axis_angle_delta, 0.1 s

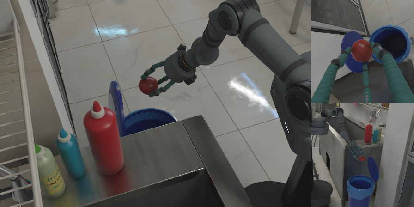R 510 -303 859, 60 -31 -74, -72 -60 -34, 70. Base. Camera 502 726 1845, 0 -69 -73, -100 5 -5

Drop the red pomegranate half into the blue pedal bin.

position: 0.1 -0.1 -4.9; rotation: -0.39 -0.17 0.90 1.7; gripper: 5.1
base: 0.0 0.0 0.0
